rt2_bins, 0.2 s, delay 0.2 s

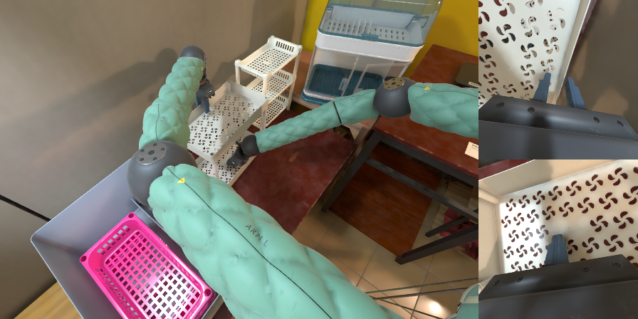R 911 136 18, 40 36 -84, 48 -86 -14, 0. L 1031 170 293, 0 0 -100, 91 41 0, 30. Base. Camera 350 377 904, 51 -27 -82, -51 -86 -3

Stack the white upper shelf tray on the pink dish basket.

0 128 128 128 128 128 128 255 129 129 128 128 128 128 255 128 128 128
